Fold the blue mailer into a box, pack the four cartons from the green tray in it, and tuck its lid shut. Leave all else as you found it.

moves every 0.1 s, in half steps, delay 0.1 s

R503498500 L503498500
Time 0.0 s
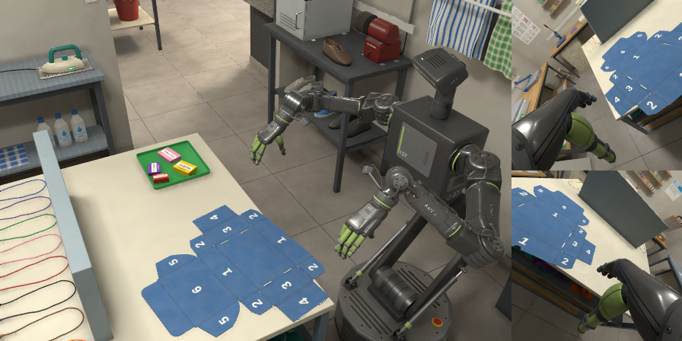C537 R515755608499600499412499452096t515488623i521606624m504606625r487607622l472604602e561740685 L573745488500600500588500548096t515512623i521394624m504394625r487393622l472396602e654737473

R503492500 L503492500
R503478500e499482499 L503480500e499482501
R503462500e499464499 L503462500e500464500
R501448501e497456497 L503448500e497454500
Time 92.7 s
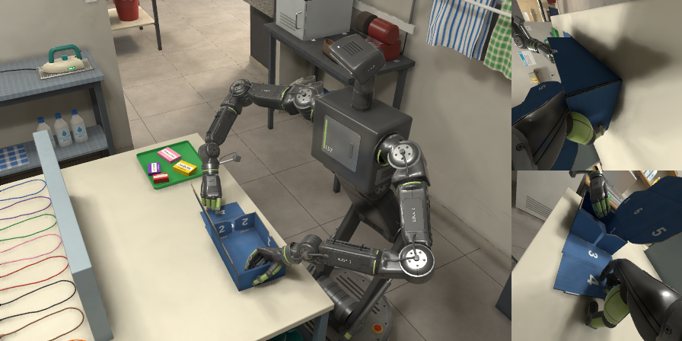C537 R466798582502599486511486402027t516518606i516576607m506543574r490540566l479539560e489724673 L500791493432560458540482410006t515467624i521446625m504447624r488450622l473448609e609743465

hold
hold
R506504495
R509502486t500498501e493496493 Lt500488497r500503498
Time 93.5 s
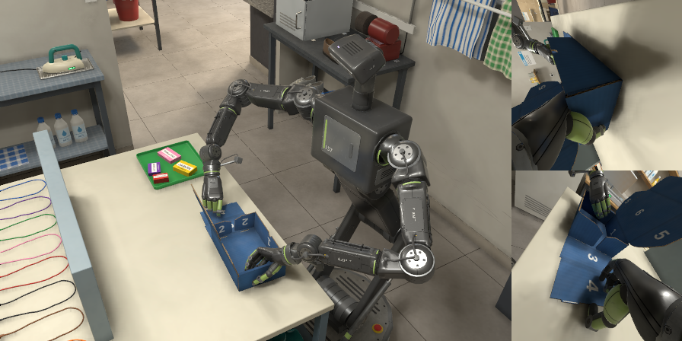C537 R467797578501599485510484402031t514514608i516576607m506543574r490540566l479539560e488723672 L500791493432560458540482410006t515467624i521446625m504447624r487450621l473448609e609743465

R511484488480500496500t503503499
R511476488476500497500t504504498
R511470488476500497500t504506497
R512466484476500497500 Lt500488496i500506498
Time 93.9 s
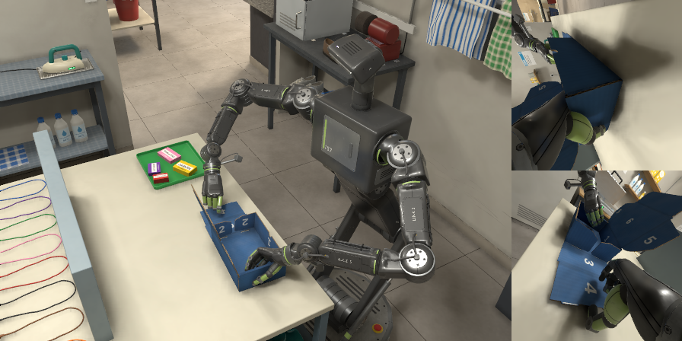C537 R467793577503595469510469405031t514514608i516576607m506543574r490540566l479539560e491724675 L500791493432560458540482410006t515467624i521446625m504447624r487450621l473448609e610743465

R514466480478500496500t504507496 Lt501487495r501501500
R516468475483500496500t504507496
R520474471490498498500 Lt501486496
R519482473t504504497
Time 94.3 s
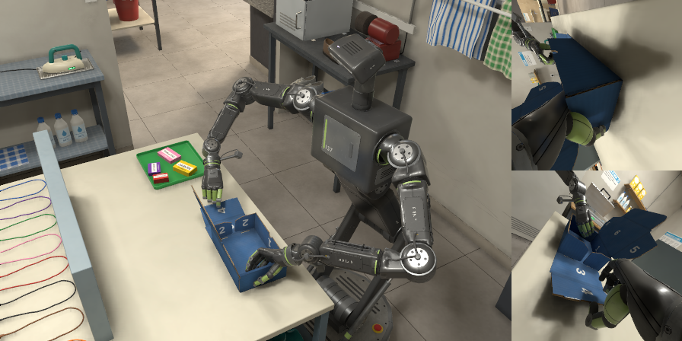C537 R468786575503592461510461408026t515519606i516576607m506543574r490540566l479539560e492723677 L501791492432560458540482410006t515468624i521447625m504448624r488451622l473448609e610742464

R506496497504500499500t504502498
R494510524513500499500t504500499
R490528531523500501500t502498500
R489544526530500503500t498496501
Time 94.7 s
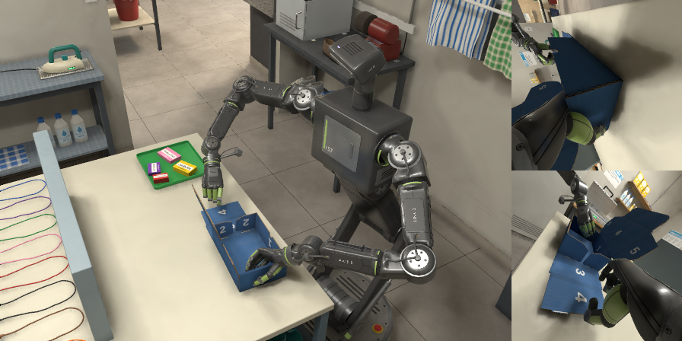C537 R467790579503596473511473404024t520521605i516576607m506543574r490540566l479539560e492722677 L501791492432560458540482410005t515467624i521446625m504448624r488450622l473448609e610743465

R494548514527500503500t497496502
R498540504522500504500
R503526497514500504500t498498501
R505510490
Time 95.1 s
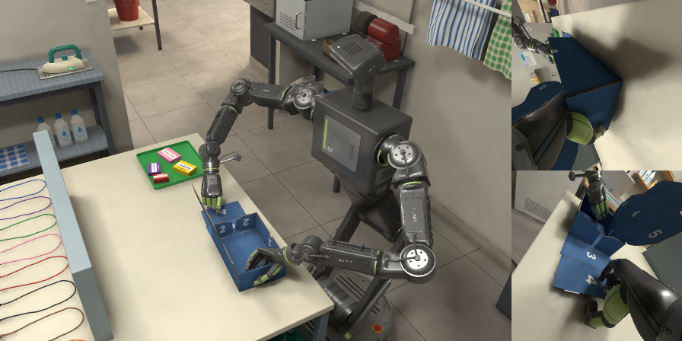C537 R466798581501599486511486402027t517518606i516576607m506543574r490540566l479539560e489724674 L500791493432560458540482410005t515467624i521446625m504448624r488450622l473448609e610743465

R506500489 L503514500
R508498485499500499500
R508492485493500498500
R506484489487500498500
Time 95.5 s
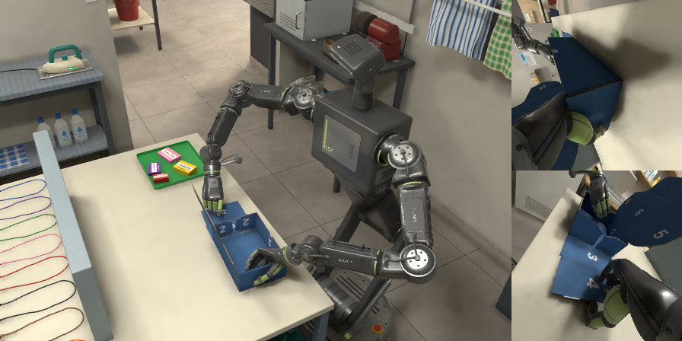C537 R467797578502599484510483402029t516516607i516576607m506543574r490540566l479539560e489725673 L500791493432560458540482410005t515467624i521446625m504448624r488450622l473448609e610743465

R508474491480500499500
R509466489473500497500t501501499
R508454488470500497500t501501499
R506446486469500498500
